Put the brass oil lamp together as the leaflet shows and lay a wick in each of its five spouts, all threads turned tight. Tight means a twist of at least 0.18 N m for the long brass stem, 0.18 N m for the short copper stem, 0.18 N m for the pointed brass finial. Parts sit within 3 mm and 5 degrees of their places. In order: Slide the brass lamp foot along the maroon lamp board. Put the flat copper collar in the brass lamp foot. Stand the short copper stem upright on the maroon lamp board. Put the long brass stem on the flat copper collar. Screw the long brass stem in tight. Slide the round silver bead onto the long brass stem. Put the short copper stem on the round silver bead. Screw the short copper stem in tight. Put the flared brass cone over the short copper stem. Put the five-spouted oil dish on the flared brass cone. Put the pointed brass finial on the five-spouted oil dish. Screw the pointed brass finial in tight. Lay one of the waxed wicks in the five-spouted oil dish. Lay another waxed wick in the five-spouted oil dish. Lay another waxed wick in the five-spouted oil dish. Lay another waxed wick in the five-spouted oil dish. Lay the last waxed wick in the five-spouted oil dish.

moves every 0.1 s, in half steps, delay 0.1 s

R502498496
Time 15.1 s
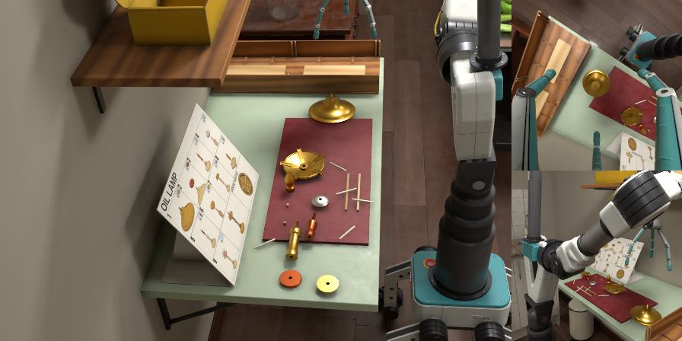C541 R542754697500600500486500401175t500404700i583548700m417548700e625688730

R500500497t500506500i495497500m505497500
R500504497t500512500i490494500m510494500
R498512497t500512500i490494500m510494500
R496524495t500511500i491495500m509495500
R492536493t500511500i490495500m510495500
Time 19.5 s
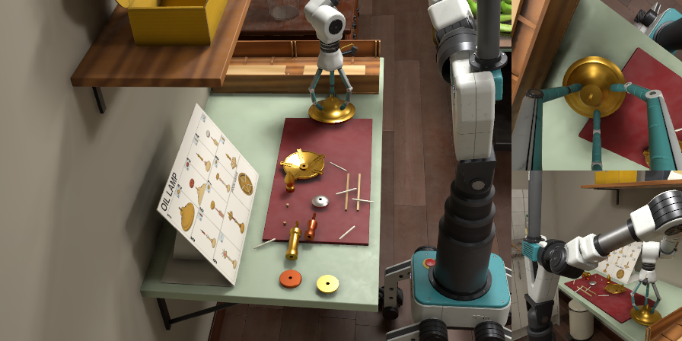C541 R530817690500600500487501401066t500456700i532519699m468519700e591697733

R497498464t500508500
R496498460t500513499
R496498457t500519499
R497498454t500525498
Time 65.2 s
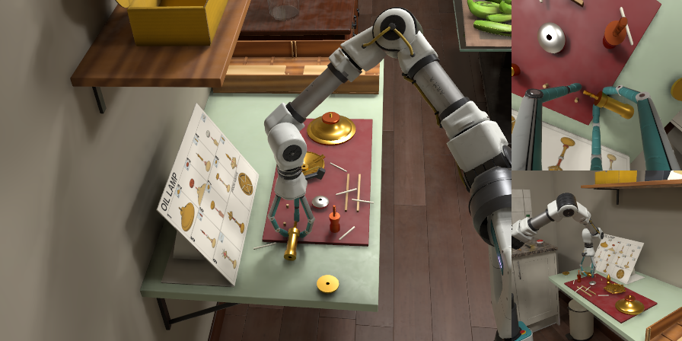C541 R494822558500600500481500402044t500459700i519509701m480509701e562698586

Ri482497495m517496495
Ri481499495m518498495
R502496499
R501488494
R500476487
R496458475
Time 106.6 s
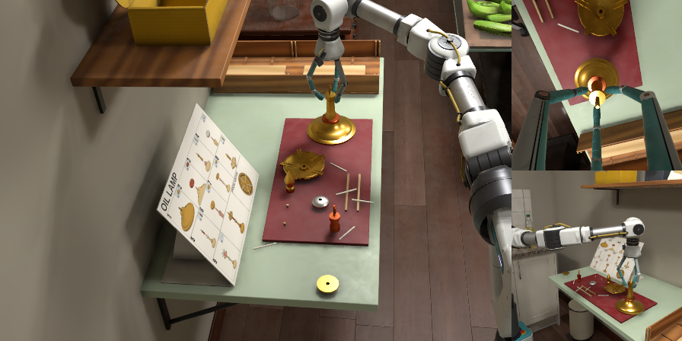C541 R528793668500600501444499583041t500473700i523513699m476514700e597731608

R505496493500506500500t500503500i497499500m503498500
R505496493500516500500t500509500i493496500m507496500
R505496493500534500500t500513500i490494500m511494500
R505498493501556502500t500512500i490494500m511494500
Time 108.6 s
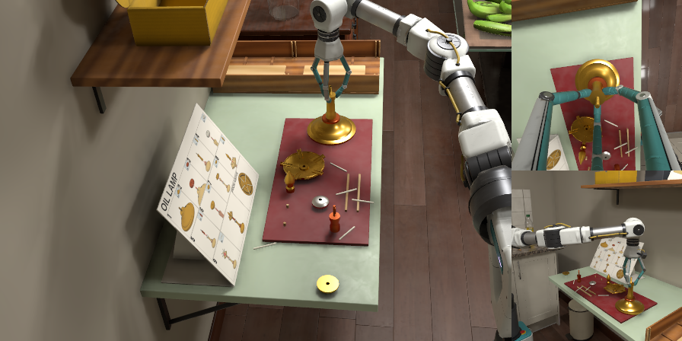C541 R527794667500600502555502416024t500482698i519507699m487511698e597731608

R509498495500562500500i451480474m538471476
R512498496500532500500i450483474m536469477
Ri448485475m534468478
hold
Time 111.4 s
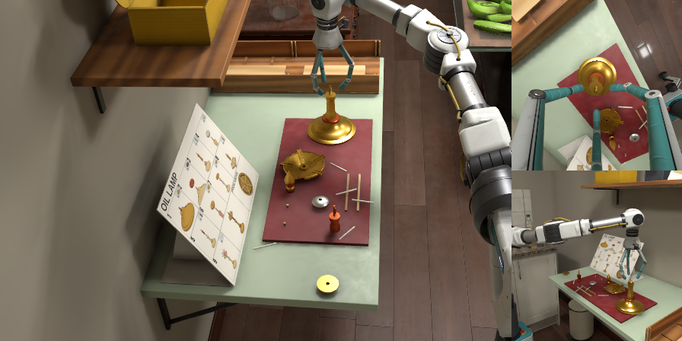C541 R524783662500600502533502405059t500464700i531518699m469518699e596725607

R426526365497484500500e493512501
R431536356497482500500e488512502
R440542351497482500500e493510501
R457550347498482501500e501520504
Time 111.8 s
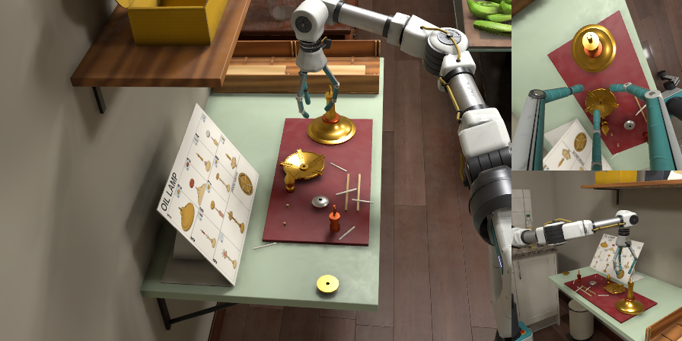C541 R511789638501600502542501409059t500464700i531518699m469518699e596727607

R475554343497482502500
R496562344497482502500
R513564346496482501500
R526568349496482501500
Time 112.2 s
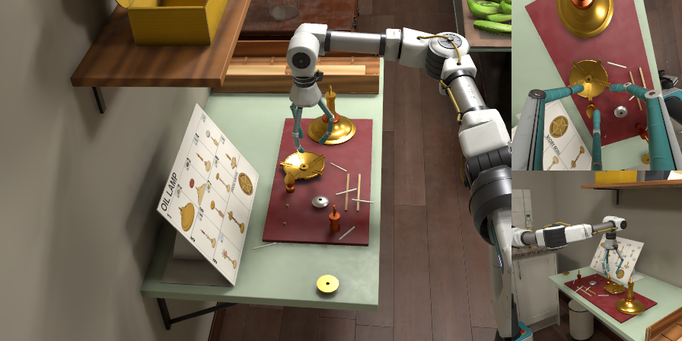C541 R508799612500600502552501414059t500464700i531518699m469518699e598732608

R532568354497482500500
R531568373497484500500
R526564398498488501500
R517556435
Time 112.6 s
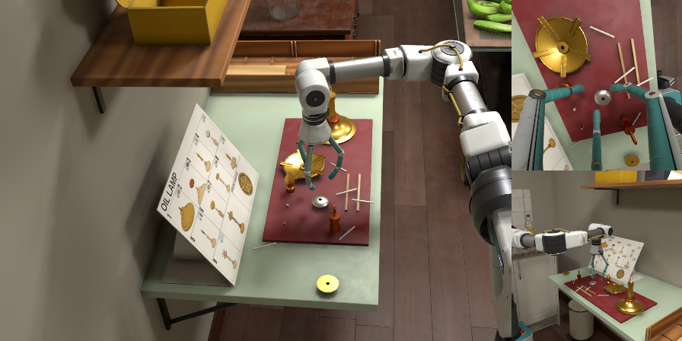C541 R513812589500600501560501420059t500464700i531518699m469518699e600737609

R511544466
R506526488497498500500
hold
hold
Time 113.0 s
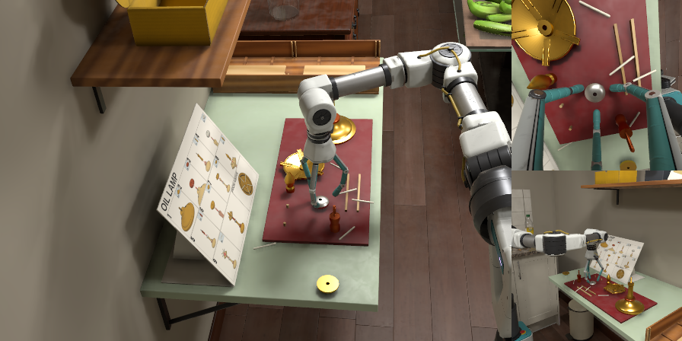C541 R514818585500600500561500421059t500464700i531518699m469518699e600738609

hold
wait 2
R500496497
R499496498
R498496501
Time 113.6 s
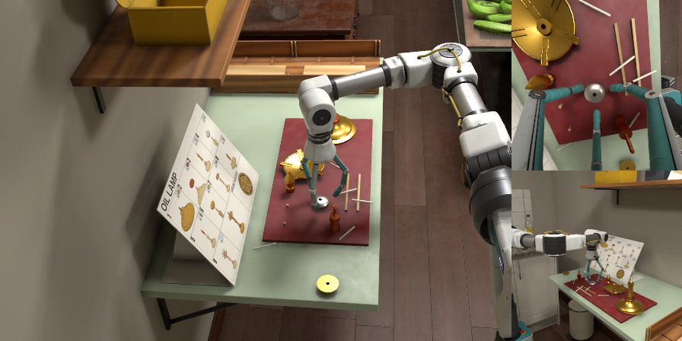C541 R514818585500600500561500421059t500464700i531518699m469518699e599738609

hold
hold
hold
hold
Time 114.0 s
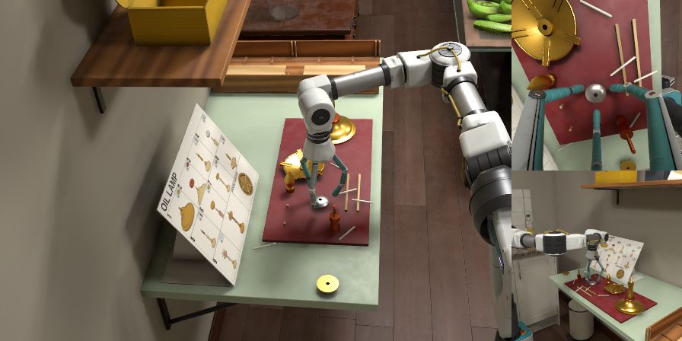C541 R514818585500600500561500421059t500464700i531518699m469518699e599738609

R498508497
R498520497
R498528497
R499528498e496508501
R502520499
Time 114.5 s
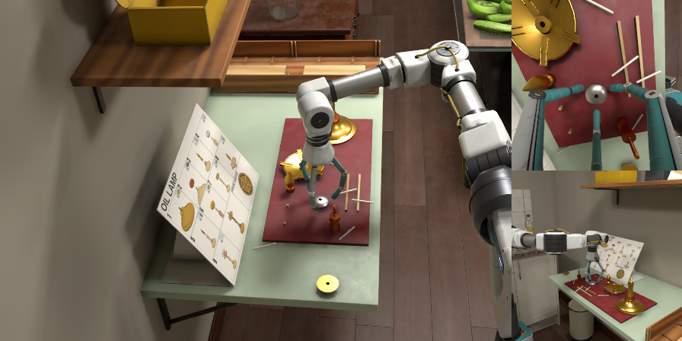C541 R513822585500600500561500421059t500464700i531518699m469518699e598737609

hold
hold
hold
R500496497t500503500i498499500m502499500
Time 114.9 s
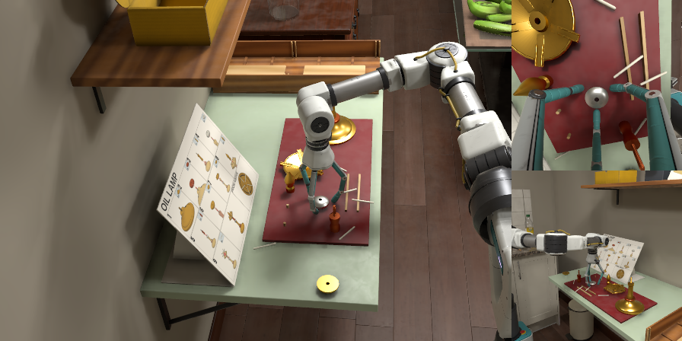C541 R513824585500600500561500421059t500464700i531518699m469518699e598738609

Rt500509500i493496500m507496500
Rt500513500i490494500m510494500
Rt500506500i490494500m510494500
Ri496498500m504498500
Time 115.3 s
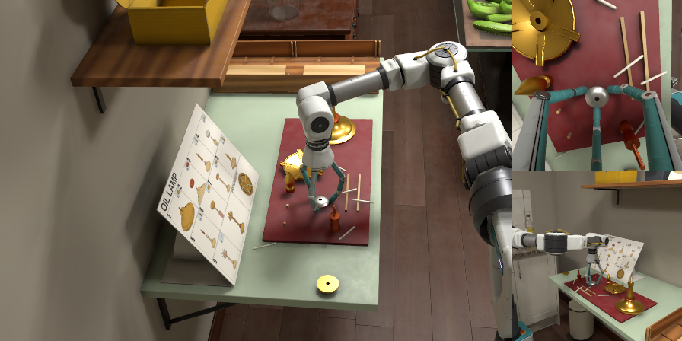C541 R513824585500600500561500421043t500473700i525514700m476514700e598737609

Rt500506498i495497498m504498498
Rt500513496i488493496m512494496
Rt500519494i480488493m520489493
Rt500518495i478487493m521488493
Rm521487493
hold
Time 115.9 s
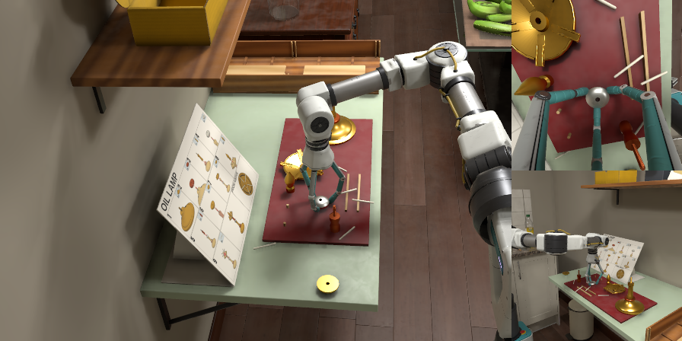C541 R513824585500600500561500421040t500475699i524514699m477514699e598737609

hold
R503482498
R503466500
R504438515
R510416538
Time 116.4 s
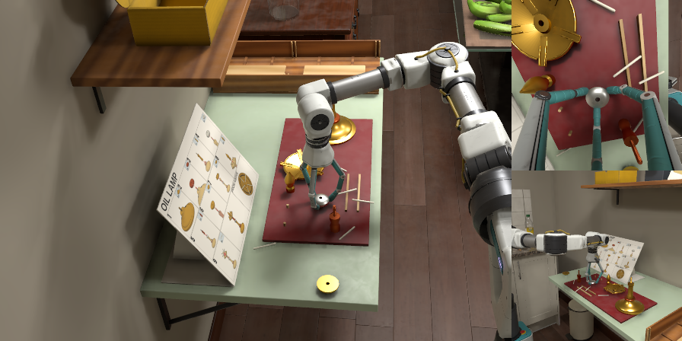C541 R513819586500600500561500421040t500475699i524514699m477514699e599738609

R515408580
R523412615
R528420641
R530424650
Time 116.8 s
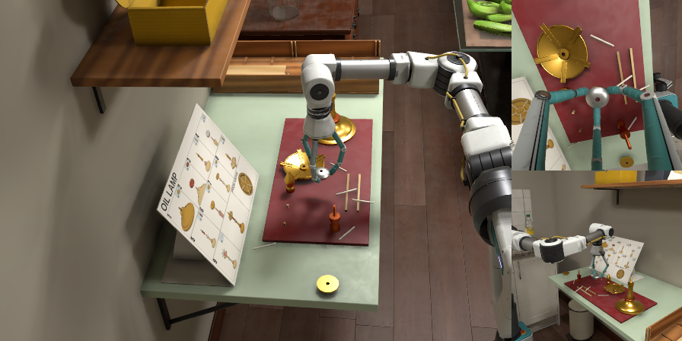C541 R516805604499600499561500421040t500475699i523514699m477514699e604748610

R530422653
R530422653
R531420652
R531420652
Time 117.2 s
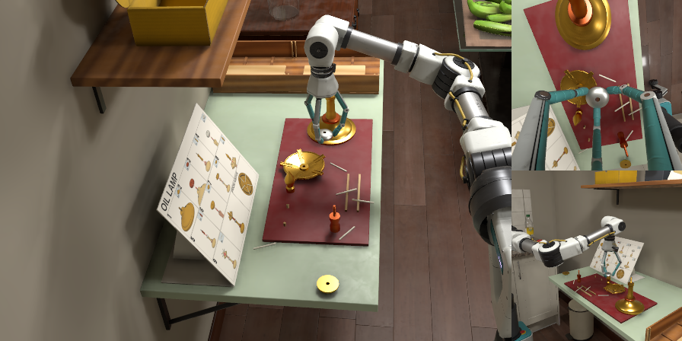C541 R521792630500600498561499421040t500475699i523514699m477514699e604746610

R530418653
R530420650e459394487
R527428637
R524444617
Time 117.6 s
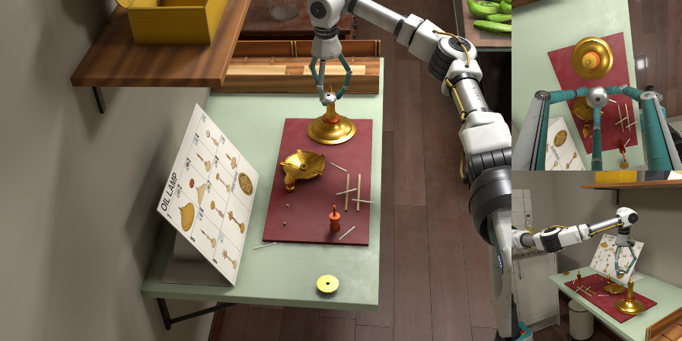C541 R526780656500600498561498421040t500475699i523514699m477514699e598729608

R515472580
R506498543
R504510515
hold
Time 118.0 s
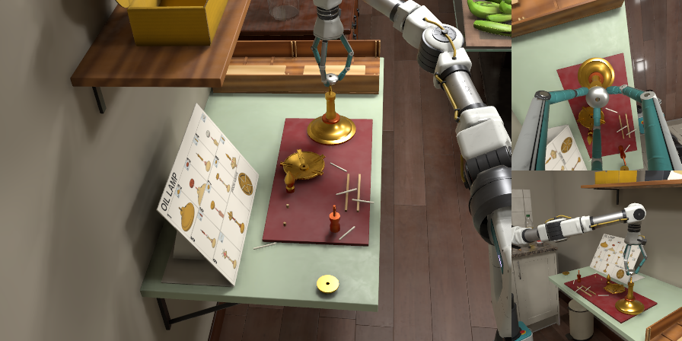C541 R528778668500600499561499421040t500475699i523514699m477514699e592723606

R505498496
hold
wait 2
Rt500515496i478486492
hold
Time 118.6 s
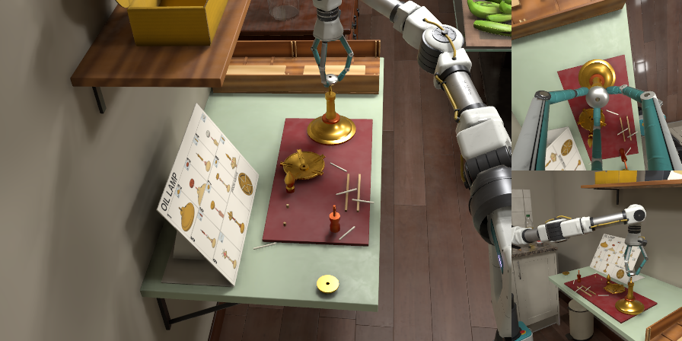C541 R527778668500600500561500421040t500475699i523514699m477514699e592724606

R507496492
R507496489
hold
hold
hold
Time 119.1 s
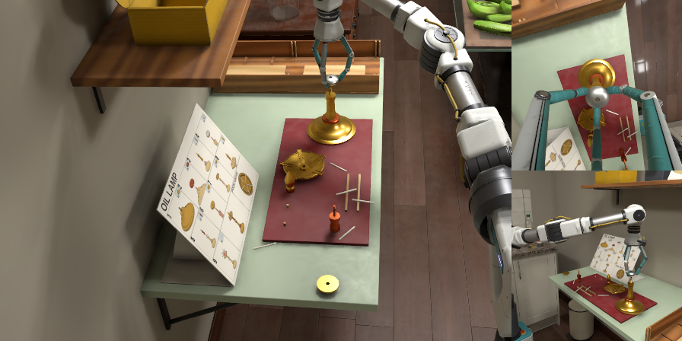C541 R528779667500600500561500421040t500475699i523514699m477514699e593724607

R503504495
R503514498
R503524498
R503528495
R503530495
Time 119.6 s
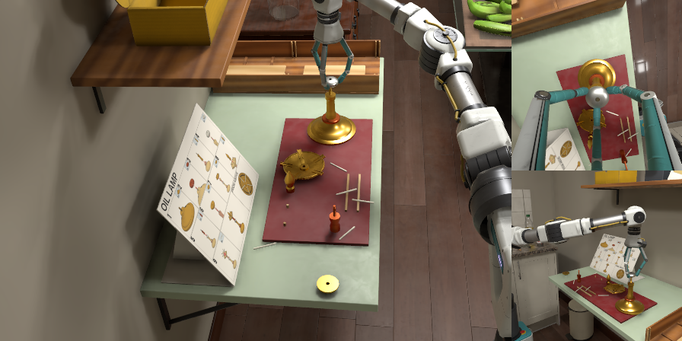C541 R528782668500600500561500421040t500475699i523514699m477514699e593726607

R505530493
R505530493
R505526493
R505514493
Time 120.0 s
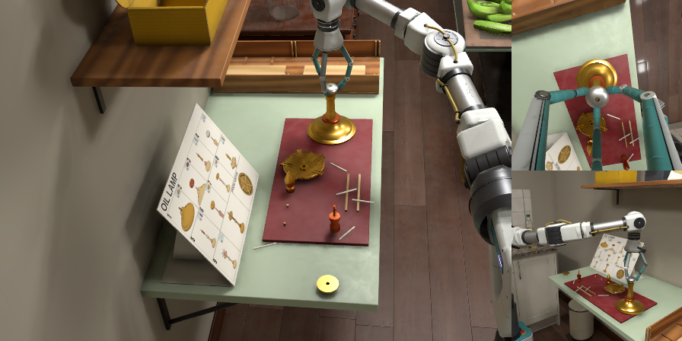C541 R527788668500600500561500421040t500475699i523514699m477513699e595729608

hold
hold
hold
R505498493t500508499i489493497m511493497
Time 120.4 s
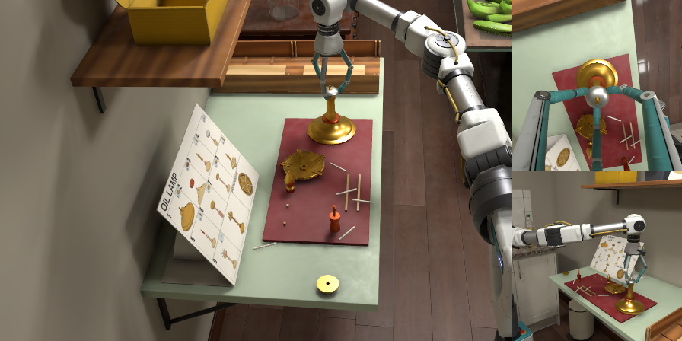C541 R527789668500600500561500421040t500475699i523514699m477513699e595729608

Rt500501500i500500501m500500501
Rt500499500i501501500m499501500
Rt500499500i501501500m499501500
Rt500499499i501501499m498501499
Rt500498500i502501500m498501500
Rt500493500i505503500m495503500
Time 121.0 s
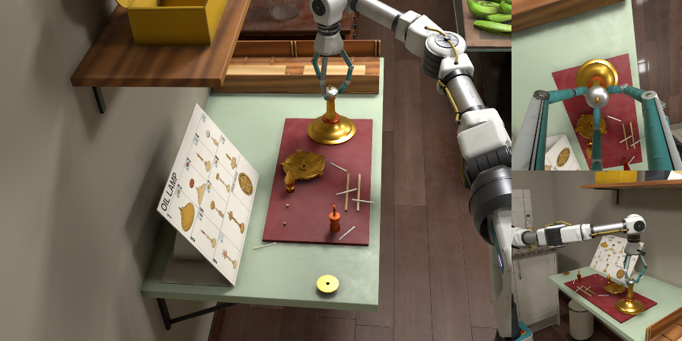C541 R527789668500600500561500421046t500472699i526515699m474515699e595729608

Ri504502500
hold
hold
R503492495
R505486496
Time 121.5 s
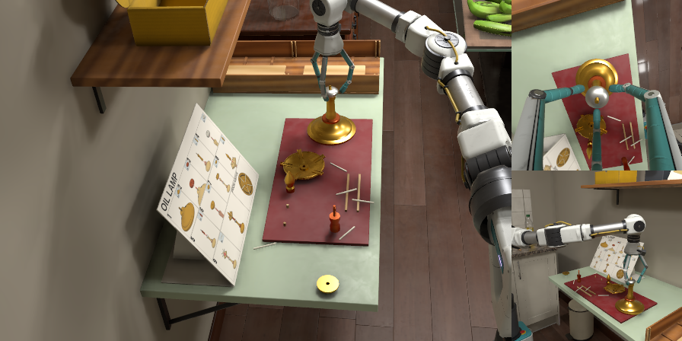C541 R527789668500600500561500421056t500466699i530517699m470517699e595729608

R503472495
R505458493
R505452493
R505460493
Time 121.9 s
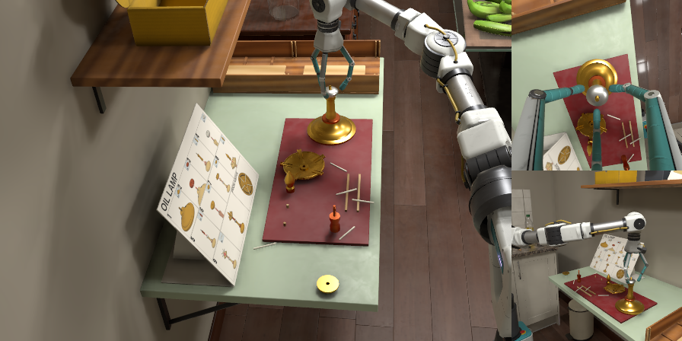C541 R527785668500600500561500421056t500466699i530517699m470517699e594726607

R505474493
R505486493500502500500
R503492495
hold
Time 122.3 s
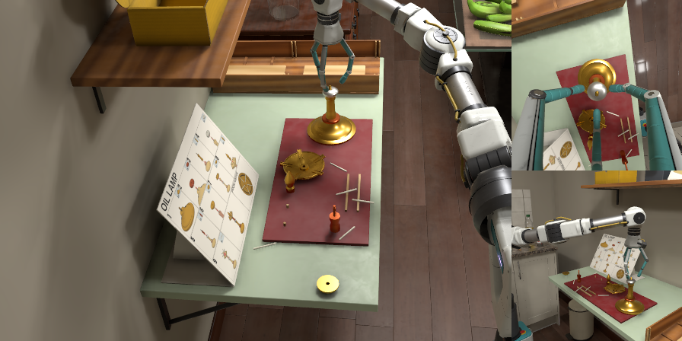C541 R528781668500600500561500420056t500466699i530517699m470517699e593725607

hold
hold
hold
R505492493
R506480495e493476495
